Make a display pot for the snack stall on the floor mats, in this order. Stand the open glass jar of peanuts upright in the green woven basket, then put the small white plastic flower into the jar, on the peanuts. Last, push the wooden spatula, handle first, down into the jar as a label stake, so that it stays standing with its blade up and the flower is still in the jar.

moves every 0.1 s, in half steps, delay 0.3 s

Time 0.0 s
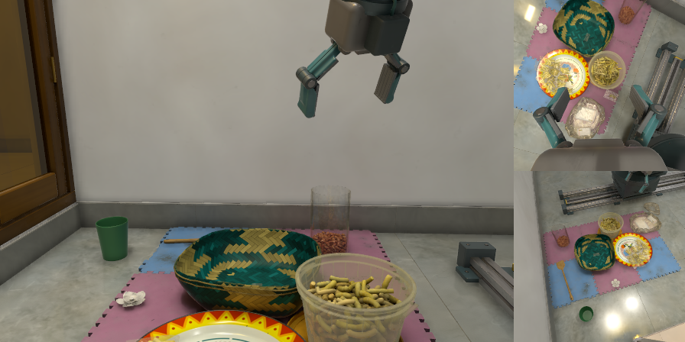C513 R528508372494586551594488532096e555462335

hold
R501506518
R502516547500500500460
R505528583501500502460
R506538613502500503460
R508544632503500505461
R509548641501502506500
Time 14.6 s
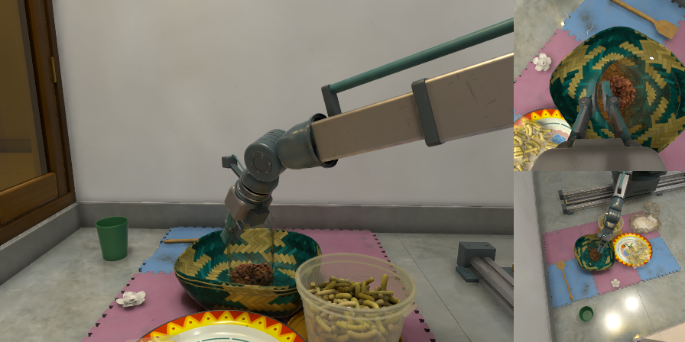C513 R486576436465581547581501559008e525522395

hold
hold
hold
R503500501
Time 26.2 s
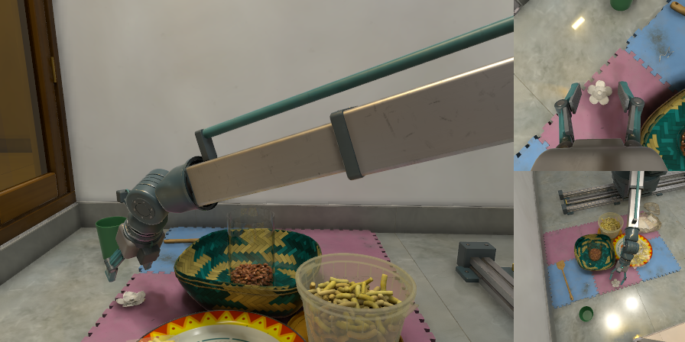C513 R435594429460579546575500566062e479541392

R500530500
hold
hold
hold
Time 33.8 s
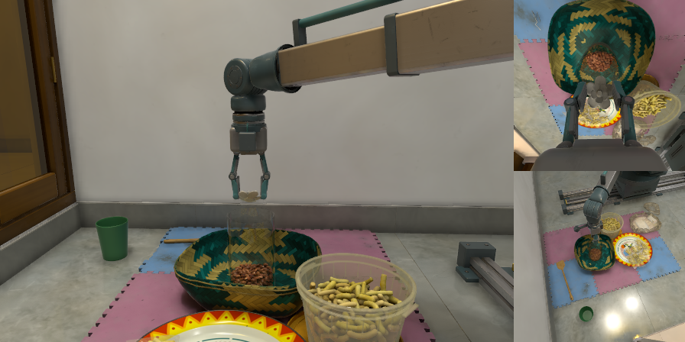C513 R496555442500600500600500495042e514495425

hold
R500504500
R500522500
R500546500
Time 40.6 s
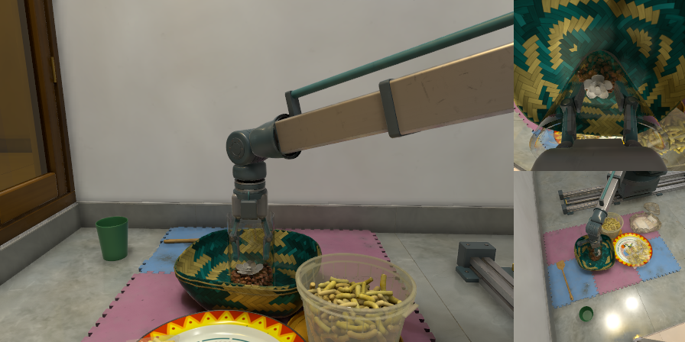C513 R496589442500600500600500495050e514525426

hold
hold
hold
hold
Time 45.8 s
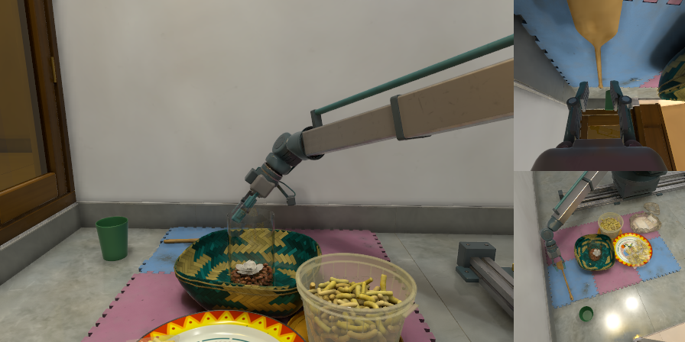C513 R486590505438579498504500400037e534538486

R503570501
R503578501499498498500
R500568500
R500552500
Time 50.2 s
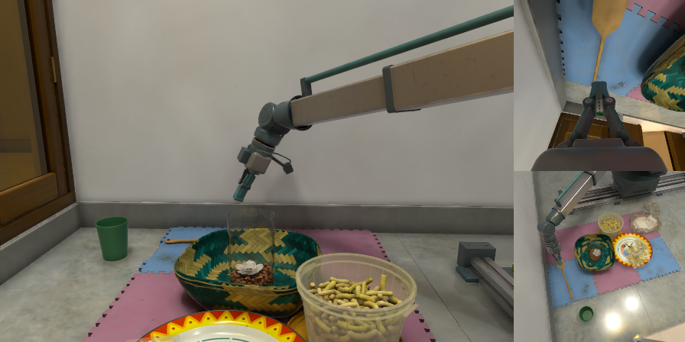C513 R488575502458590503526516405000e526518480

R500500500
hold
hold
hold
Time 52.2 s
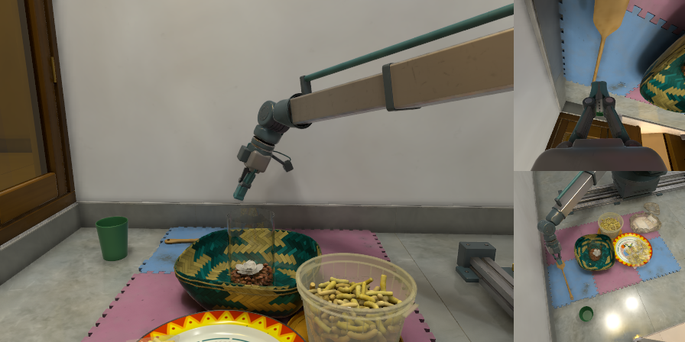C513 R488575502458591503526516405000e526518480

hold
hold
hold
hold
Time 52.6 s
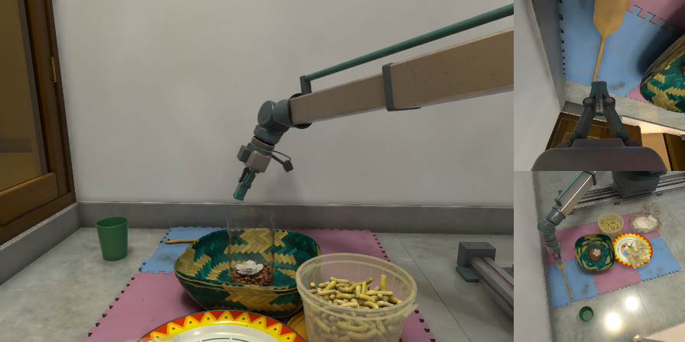C513 R488575502458591503526516405000e526518480

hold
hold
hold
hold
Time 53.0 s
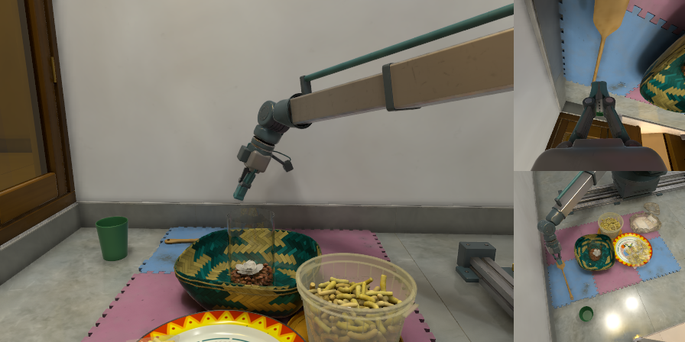C513 R488575502458591503526516405000e526518480

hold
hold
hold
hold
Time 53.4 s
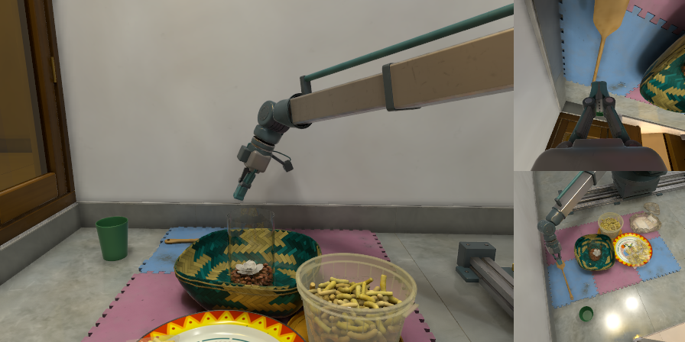C513 R488575502458591503526516405000e526518480

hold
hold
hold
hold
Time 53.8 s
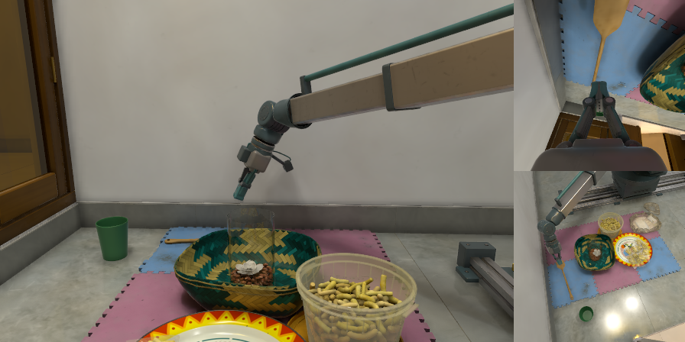C513 R488575502458591503526516405000e526518480

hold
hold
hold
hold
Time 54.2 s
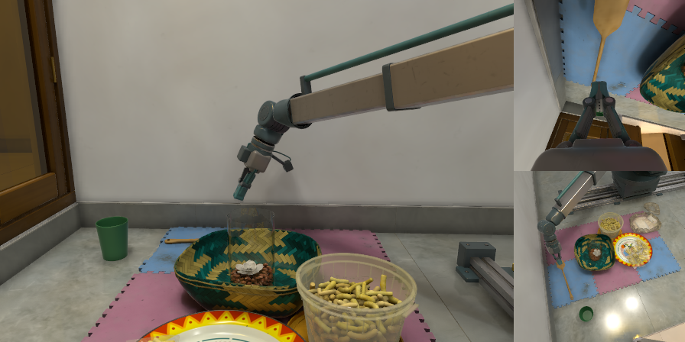C513 R488575502458591503526516405000e526518480

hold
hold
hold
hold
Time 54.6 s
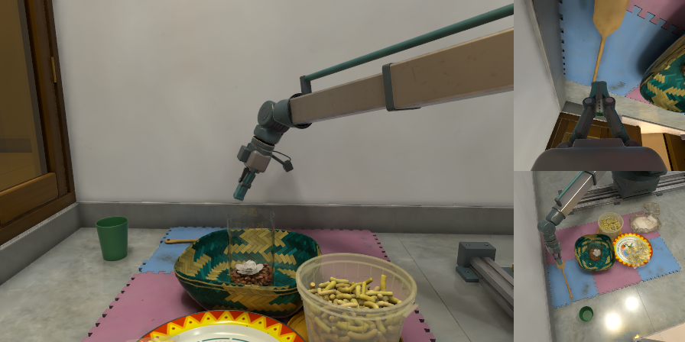C513 R488575502458591503526516405000e526518480

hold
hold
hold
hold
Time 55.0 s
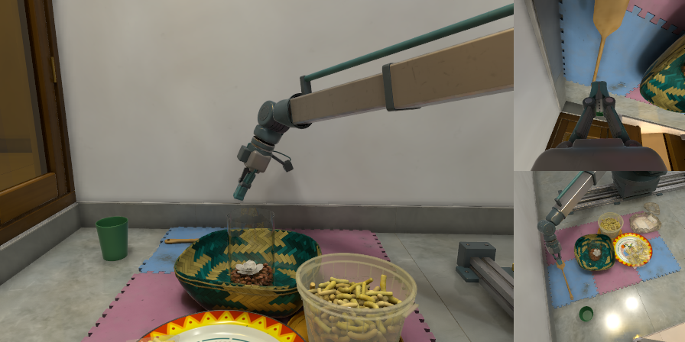C513 R488575502458591503526516405000e526518480

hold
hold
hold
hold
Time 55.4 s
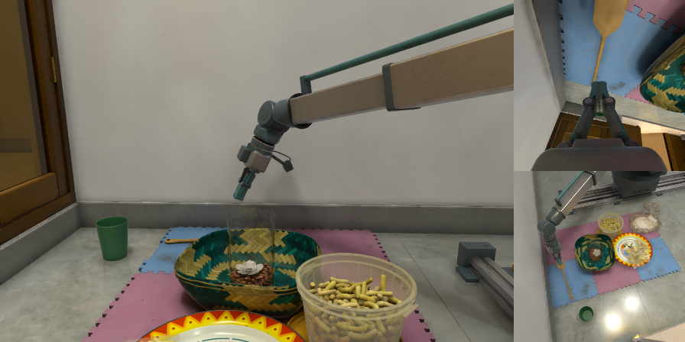C513 R488575502458591503526516405000e526518480

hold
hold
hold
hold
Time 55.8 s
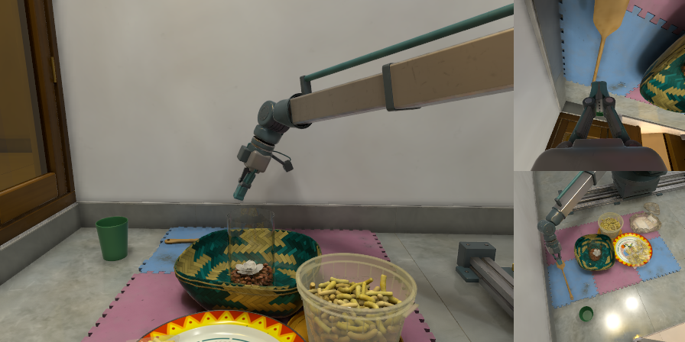C513 R488575502458591503526516405000e526518480

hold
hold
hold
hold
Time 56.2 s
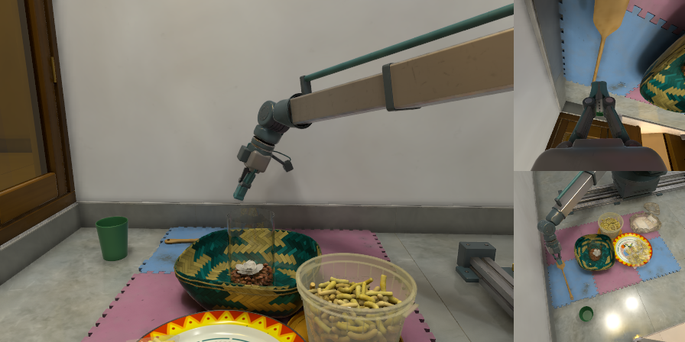C513 R488575502458591503526516405000e526518480

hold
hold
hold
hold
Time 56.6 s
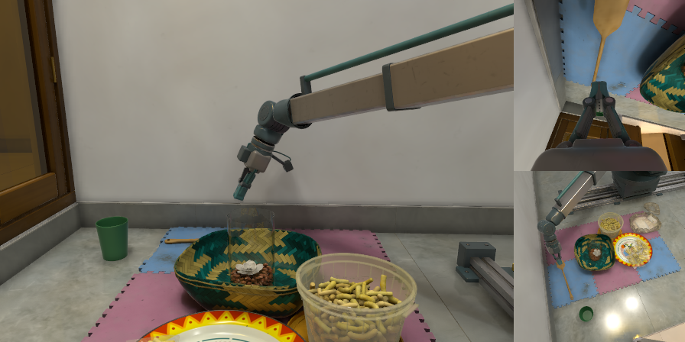C513 R488575502458591503526516405000e526518480

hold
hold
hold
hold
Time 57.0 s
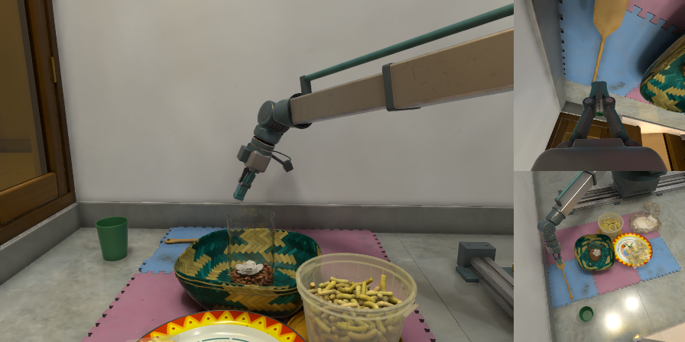C513 R488575502458591503526516405000e526518480

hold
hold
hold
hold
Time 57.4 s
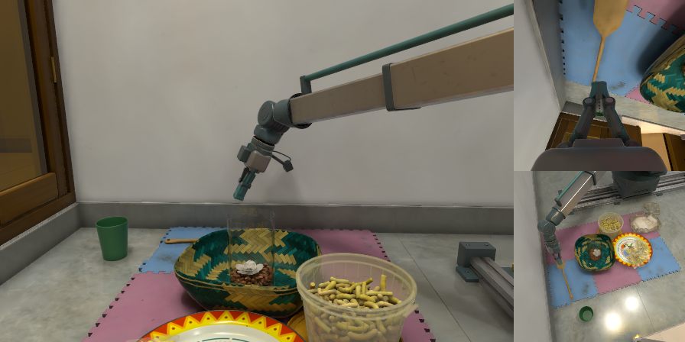C513 R488575502458591503526516405000e526518480

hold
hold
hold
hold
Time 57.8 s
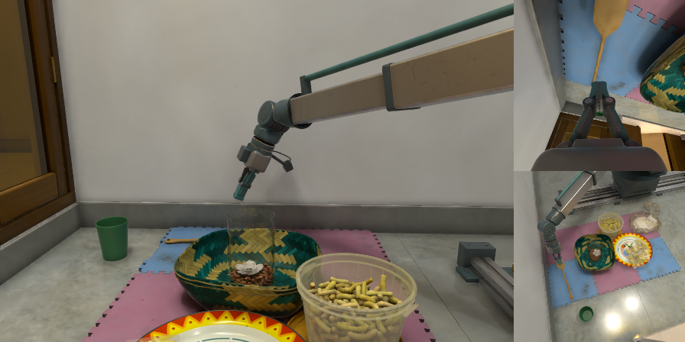C513 R488575502458591503526516405000e526518480

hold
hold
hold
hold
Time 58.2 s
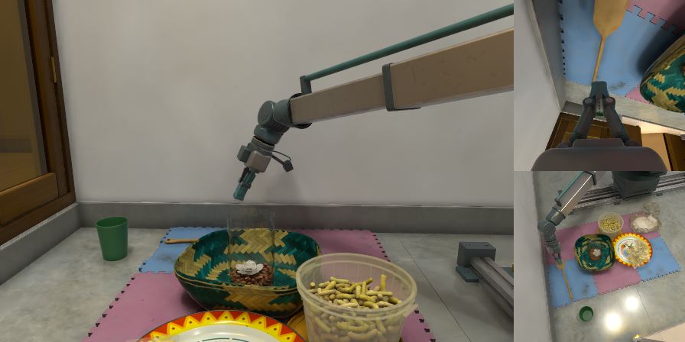C513 R488575502458591503526516405000e526518480

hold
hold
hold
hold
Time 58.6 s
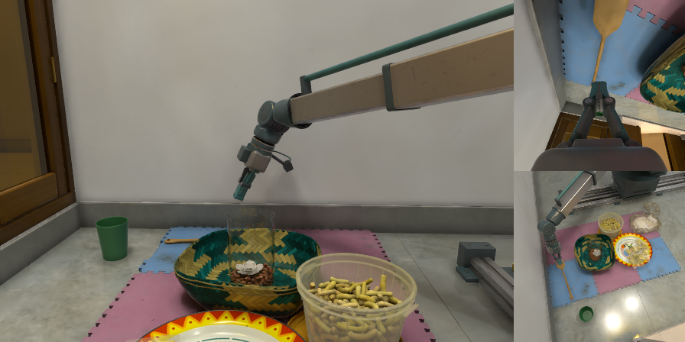C513 R488575502458591503526516405000e526518480

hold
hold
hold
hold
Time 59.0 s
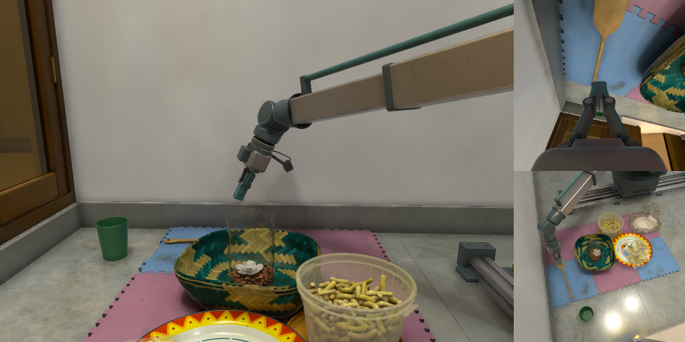C513 R488575502458591503526516405000e526518480

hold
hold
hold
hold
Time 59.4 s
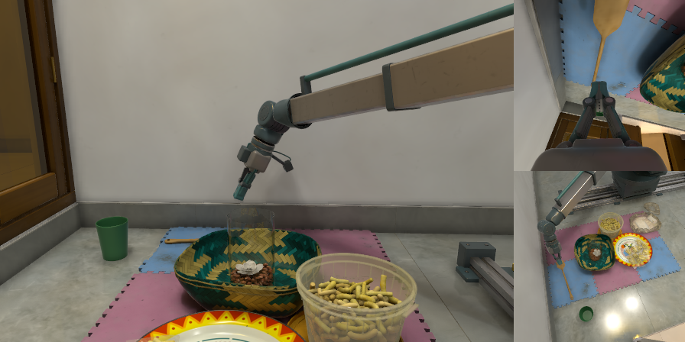C513 R488575502458591503526516405000e526518480

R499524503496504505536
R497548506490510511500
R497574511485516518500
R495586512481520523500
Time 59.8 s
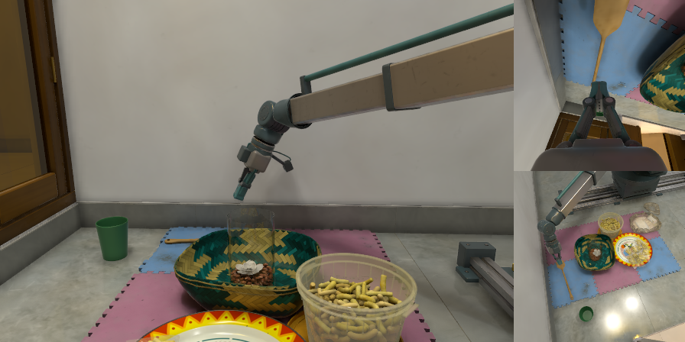C513 R488575502458591503526516405000e526518480

R497592511478522525500
R497594511478524525500
R498592508480520521500
R499588505485516518500
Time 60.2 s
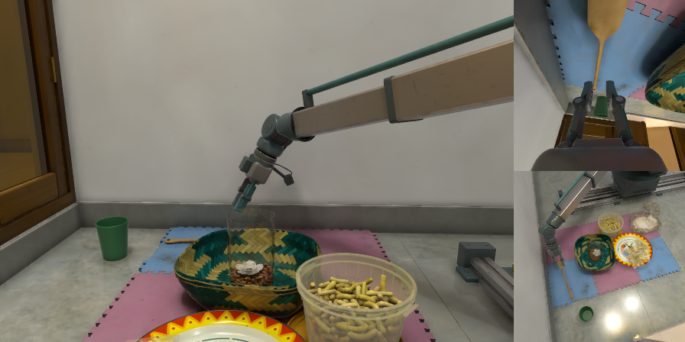C513 R487584503451587500519511402029e528528483

R499572503
R501554502
R499530503
R500516500
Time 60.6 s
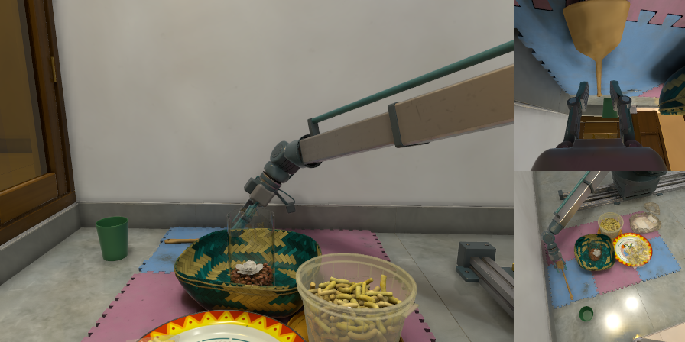C513 R487600505440580497506501400036e534548486

hold
hold
hold
hold
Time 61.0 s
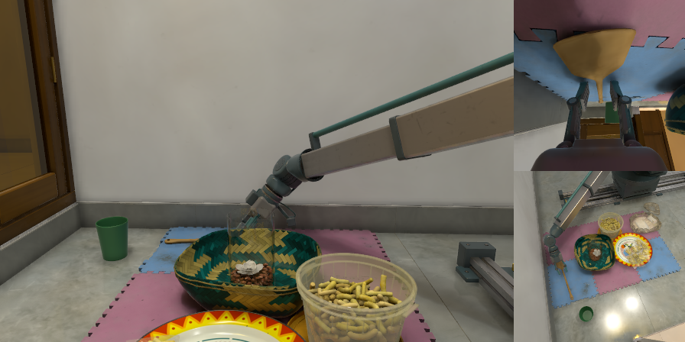C513 R487605505438579497505500400036e534552487

hold
hold
hold
R500502500500500500464
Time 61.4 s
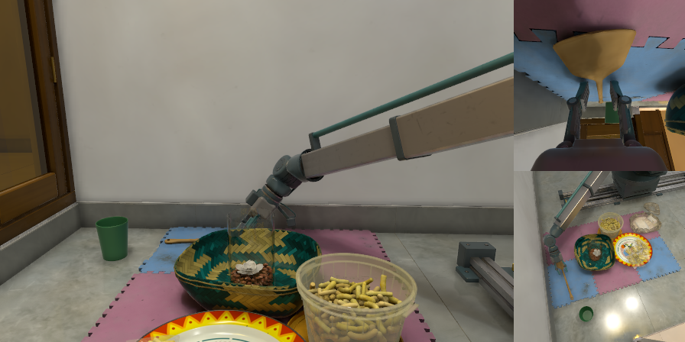C513 R487605505438579497505500400036e534552487

hold
hold
hold
hold
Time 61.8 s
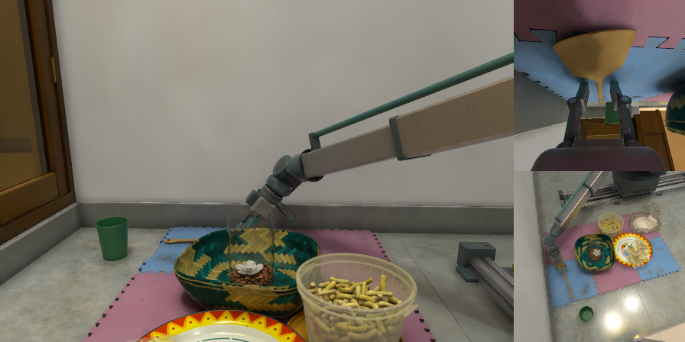C513 R487605505438579497505500400034e534552487

hold
hold
hold
hold
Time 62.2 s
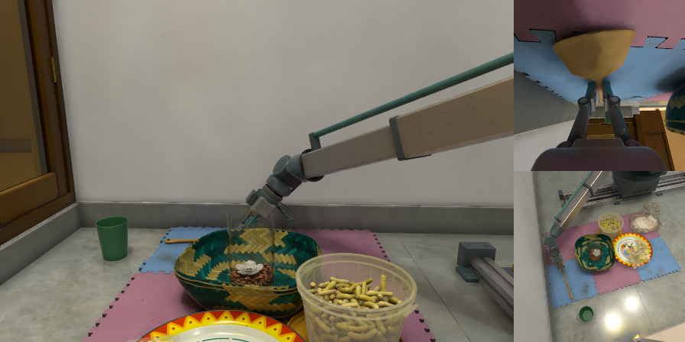C513 R487605505438579497505500400010e534552487

hold
hold
hold
hold
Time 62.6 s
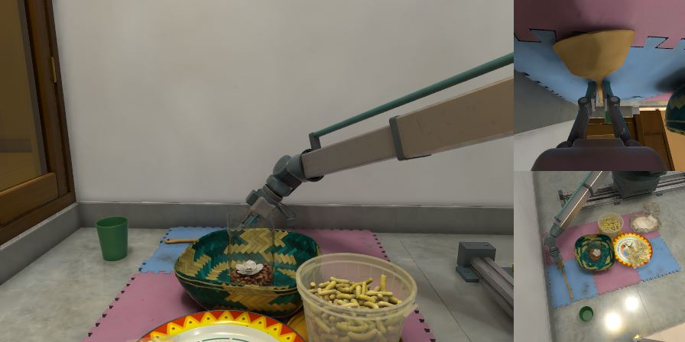C513 R487605505438579497505500400010e534552487

hold
hold
R500472500
R500440500501498497500
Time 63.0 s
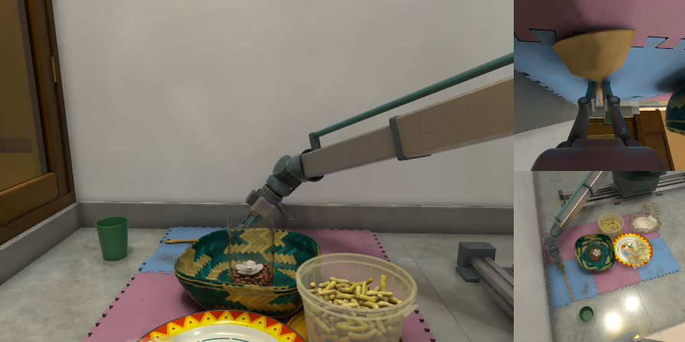C513 R487605505438579497505500400010e534552487

R501402497508492490500
R502382492515484482500
R503382489522478475500
R505390488525474471500
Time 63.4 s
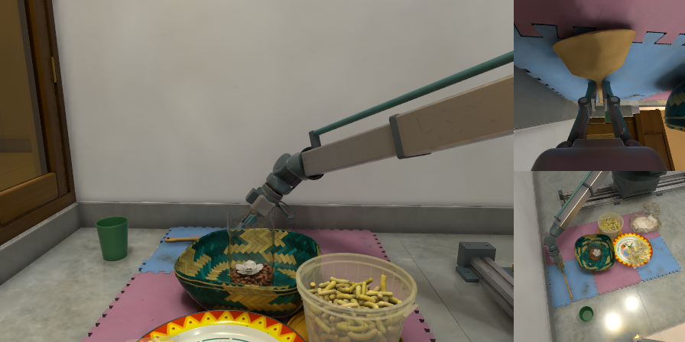C513 R487600505439579497505500400010e534545486

R505400485527472468500
R506404483527472468500
R507408480529472467500
R507408477529470467500
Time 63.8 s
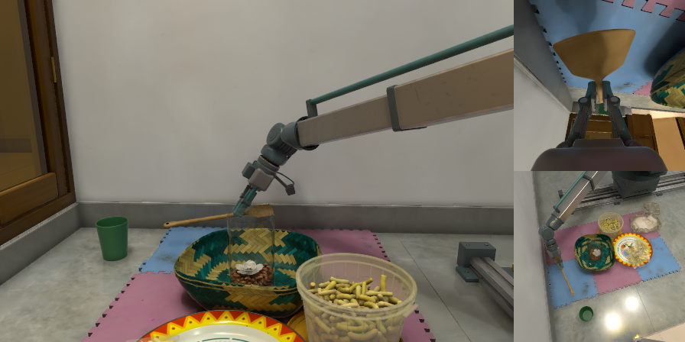C513 R487582503450587500518510402010e528525482

R506408471529470467500
R508410470529470467500
R507412465527470468500
R508414463529472467500
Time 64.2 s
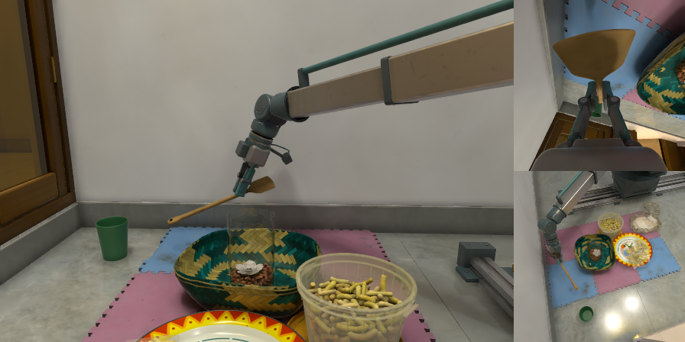C513 R488567500466594508536520409010e521508475

R511414459529472467500
R510416454529472467500
R511418452529470467500
R509420448527470468500
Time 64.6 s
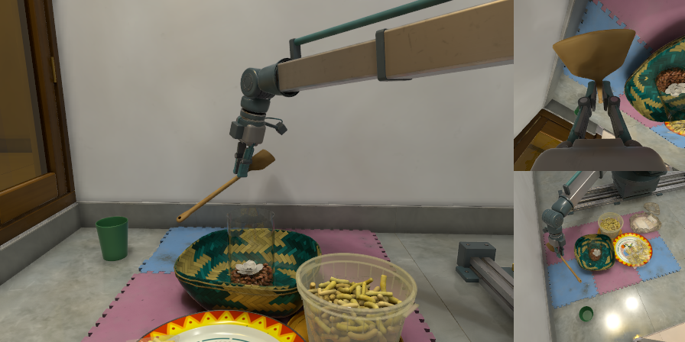C513 R490553495482597518554526420010e515494463

R511422447527470468500
R510424443529472467500
R513428439529472467500
R513430435529472467500
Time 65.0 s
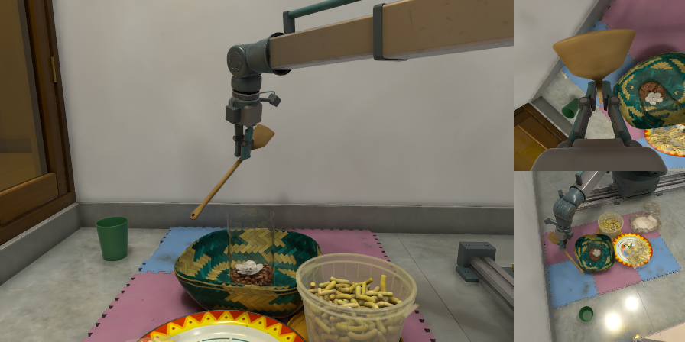C513 R491540487495595532571526434010e511484449

R513434432529470467500
R513436432529470467500
R513438427529470467500
R514442425529472467500
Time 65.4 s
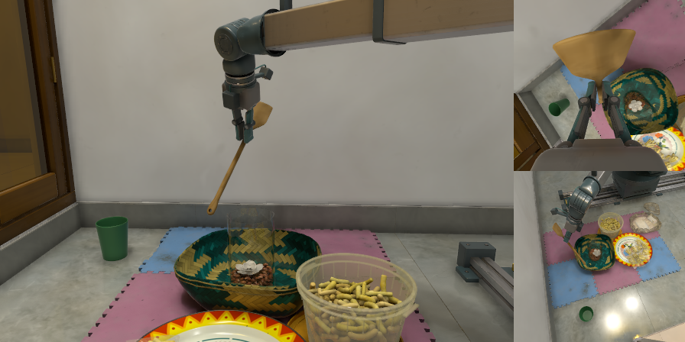C513 R493529477506588546584521450010e508477431

R513446416527472468500
R514450410526474469500
R515462412521478476500
R515478419515486482500
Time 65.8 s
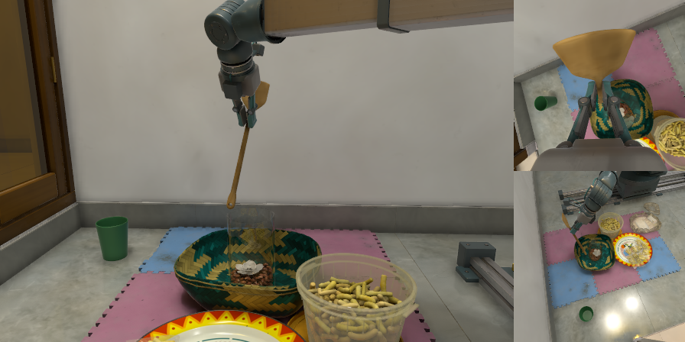C513 R495520467512580559593512466010e508474417

R510490443508492490500
hold
hold
hold
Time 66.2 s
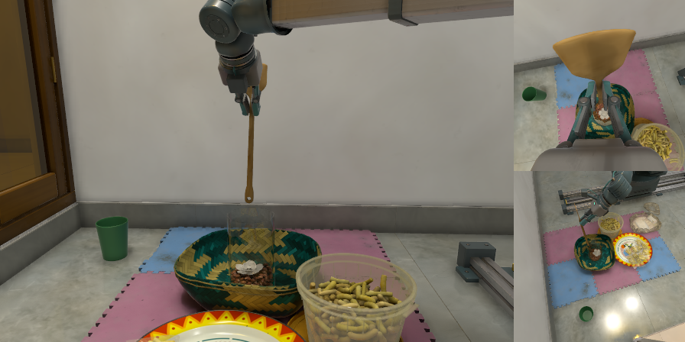C513 R498513452514569571598501480010e510474396

hold
hold
hold
hold
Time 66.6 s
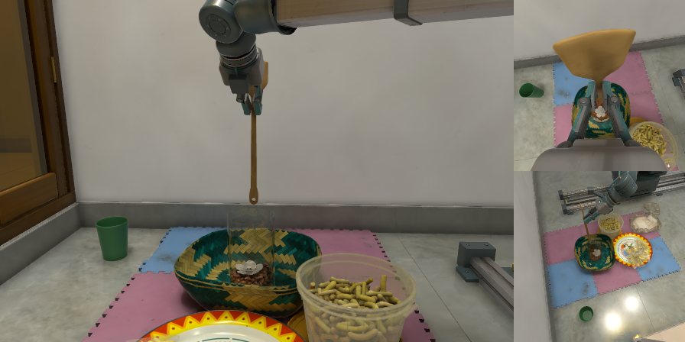C513 R498513449515568572598500480010e510474395

hold
hold
hold
hold
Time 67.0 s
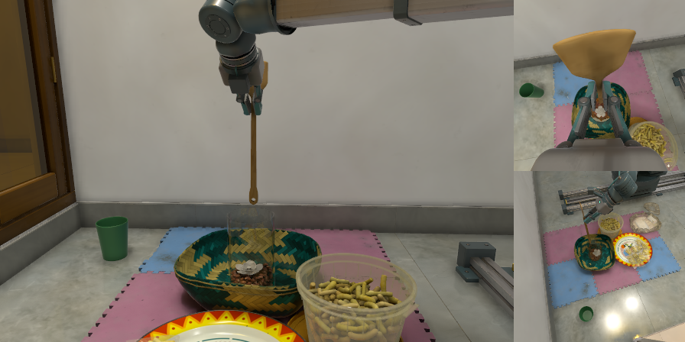C513 R498513449515568572598500480010e510474395

hold
R500528500
R501560502
R501596502
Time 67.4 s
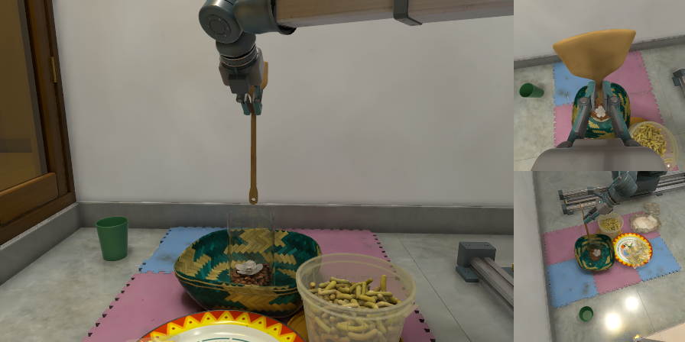C513 R498513449515568572598500480010e510474395

R500614504
R500624504
R500626504498500501500
R501618502
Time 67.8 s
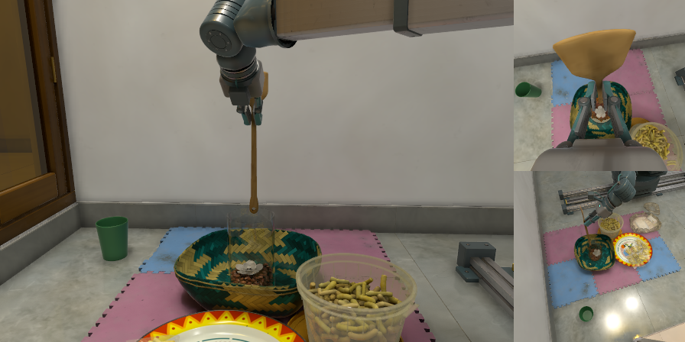C513 R498522450515568572598500480010e510484395

R500604500
R501580497
R500560496
R500544496
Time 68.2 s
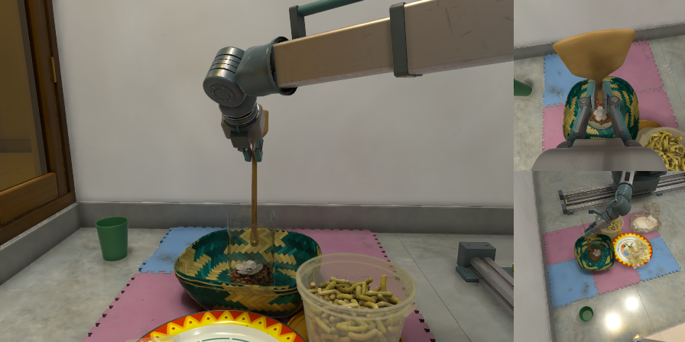C513 R498542450514568572598500480010e510501396

R500538496
R498534497
R498534497
R499526498
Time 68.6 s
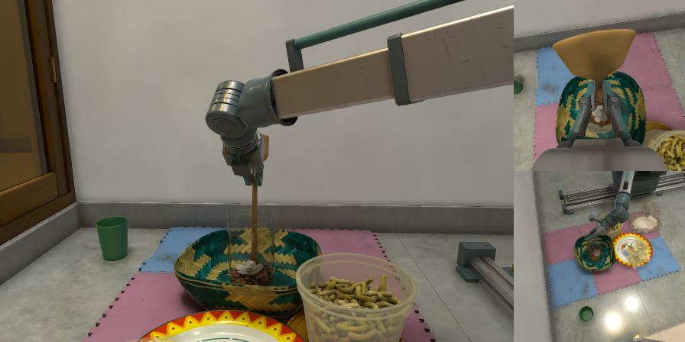C513 R498552450514568572598500480010e510508395

hold
hold
hold
R500500500
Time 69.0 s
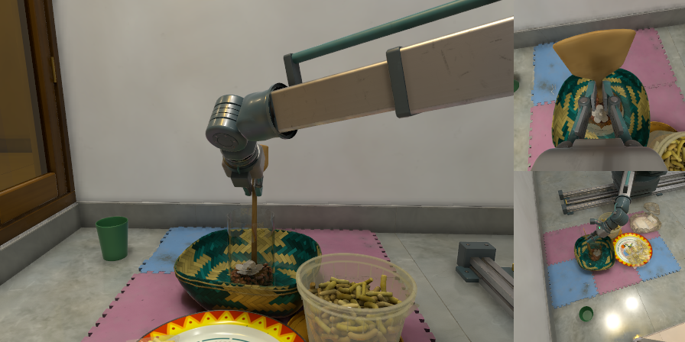C513 R498557449514568572598500480010e510512395

hold
hold
hold
hold
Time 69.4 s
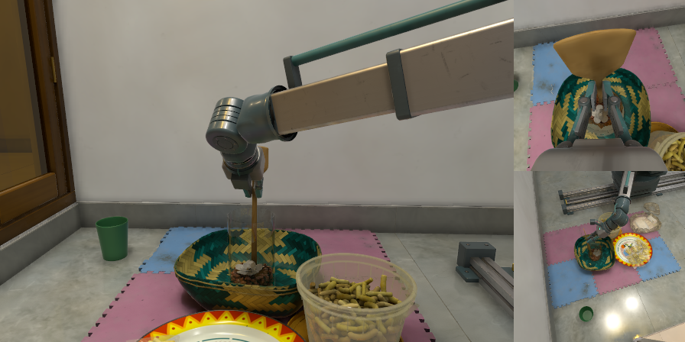C513 R498557449514568572598500480010e510512395

R500500500500500500526
hold
hold
R500500500
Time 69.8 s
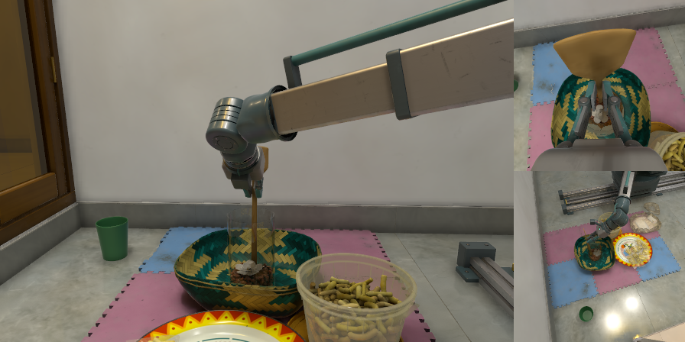C513 R498557449514568572598500480010e510512395

hold
hold
hold
hold
